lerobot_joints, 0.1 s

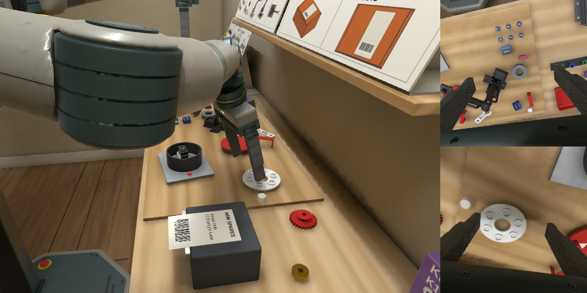R joints 83 29 -95 103 -112 74 -121, 649 -85 59, 26 8 -96, -30 95 0, 106. L joints 99 57 -83 117 101 -101 61, 516 311 261, 0 0 -100, 0 100 0, 128. Torso joints 692. Camera 522 -689 433, 9 88 -47, 99 -10 0
{"right_j1.pos": 82.9, "right_j2.pos": 29.2, "right_j3.pos": -95.1, "right_j4.pos": 102.6, "right_j5.pos": -111.6, "right_j6.pos": 74.4, "right_j7.pos": -120.7, "right_grip.pos": 82, "left_j1.pos": 99.1, "left_j2.pos": 57.5, "left_j3.pos": -82.7, "left_j4.pos": 117.1, "left_j5.pos": 101.2, "left_j6.pos": -100.8, "left_j7.pos": 61.1, "left_grip.pos": 100, "t1.pos": 692.2}

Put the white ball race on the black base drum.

{"right_j1.pos": 82.3, "right_j2.pos": 28.8, "right_j3.pos": -95.1, "right_j4.pos": 97.5, "right_j5.pos": -111.8, "right_j6.pos": 72.8, "right_j7.pos": -123.2, "right_grip.pos": 82, "left_j1.pos": 99.1, "left_j2.pos": 57.5, "left_j3.pos": -82.7, "left_j4.pos": 117.2, "left_j5.pos": 101.2, "left_j6.pos": -100.8, "left_j7.pos": 61.1, "left_grip.pos": 100, "t1.pos": 692.2}
